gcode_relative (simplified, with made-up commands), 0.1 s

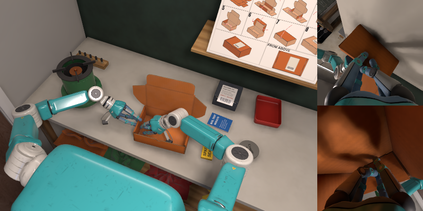R 458 73 886, -3 66 -75, -27 72 64, 0, tips 0 15 111, 18 0 131, 0 21 131, -13 0 130. L 459 131 918, 3 -87 -50, 0 50 -87, 0, tips 0 -23 110, 15 0 130, 0 -31 132, -7 0 127. Base. Camera -138 -227 1945, 56 23 -80, 39 -92 1

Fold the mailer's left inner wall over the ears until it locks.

T1 G91 G1 X0.0 Y-1.5 Z0.8 A0.0 B0.0 C0.0 S12.4
T1 M100 (middle) 0.0 -1.1 -0.2
T2 G91 G1 X0.1 Y0.8 Z0.0
T2 M100 (index) 1.7 0.0 1.0
